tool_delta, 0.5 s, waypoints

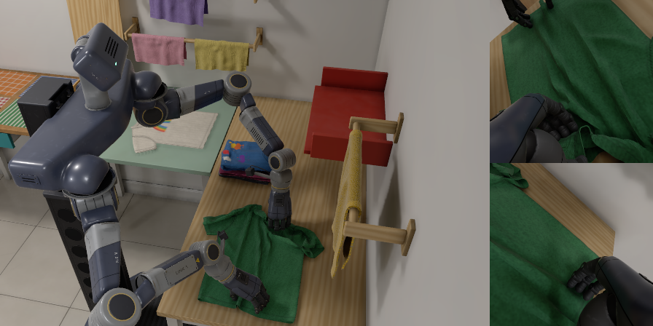R 6 1167 765, 0 100 0, 99 0 -16, 60, tips 15 9 124, 21 83 125, 4 84 125, -12 78 122, -28 80 110. L 97 1155 1074, 3 94 33, 8 -33 94, 33, tips 15 -22 124, 21 -71 125, 4 -70 125, -12 -71 122, -27 -73 109. Base. Camera 1982, 0 64 77, 100 0 0

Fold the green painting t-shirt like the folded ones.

R499499503501500500498t500501500i500500501m500499501r500500500l500501500 L500495502507500499484t500493500i500510500m500510500r500510500l500510500
